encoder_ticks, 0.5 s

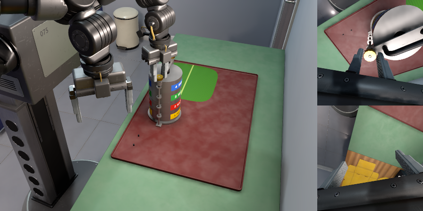R joints 147 30 -125 117 -66 41 -139, 440 -240 361, 0 0 -100, 76 65 0, 110. L joints 120 17 -106 119 -70 22 159, 434 111 243, 0 0 -100, 55 84 0, 31. Torso joints 741. Base. Camera 789 -718 867, -30 70 -64, 92 40 1
3715,2391,627,3384,1296,2509,462,110,3417,2242,842,3405,1254,2300,3855,31,741,0,0,2048

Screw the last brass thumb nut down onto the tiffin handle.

3715,2391,627,3384,1296,2509,463,110,3418,2243,842,3405,1254,2301,3946,0,741,0,0,2048
